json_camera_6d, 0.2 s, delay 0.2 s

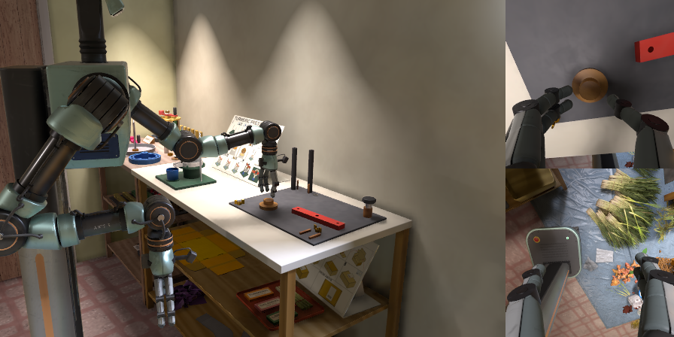R -216 330 1052, 1 98 21, 27 20 -94, 126, tips 0 -75 146, 12 74 147, -12 74 147. L 61 86 1668, -1 96 27, 43 25 -87, 50, tips 0 34 145, 12 -33 147, -12 -33 147. Base. Camera 1426, 1 -96 -27
{"right": {"position": [-0.216, 0.330, 1.052], "rotation": [0.964, -0.067, 0.259, 0.267, 0.201, -0.943], "gripper": 0.126, "thumb": [0.000, -0.075, 0.146], "index": [0.012, 0.074, 0.147], "middle": [-0.012, 0.074, 0.147]}, "left": {"position": [0.061, 0.086, 1.668], "rotation": [0.905, -0.106, 0.412, 0.425, 0.246, -0.871], "gripper": 0.050, "thumb": [0.000, 0.034, 0.145], "index": [0.012, -0.033, 0.147], "middle": [-0.012, -0.033, 0.147]}, "base": [0.000, 0.000, 0.000]}

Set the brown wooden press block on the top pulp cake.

{"right": {"position": [-0.216, 0.330, 1.052], "rotation": [0.964, -0.067, 0.259, 0.267, 0.200, -0.943], "gripper": 0.126, "thumb": [0.000, -0.075, 0.146], "index": [0.012, 0.074, 0.147], "middle": [-0.012, 0.074, 0.147]}, "left": {"position": [0.061, 0.088, 1.670], "rotation": [0.905, -0.106, 0.412, 0.425, 0.246, -0.871], "gripper": 0.050, "thumb": [0.000, 0.035, 0.146], "index": [0.012, -0.033, 0.147], "middle": [-0.012, -0.034, 0.147]}, "base": [0.000, 0.000, 0.000]}
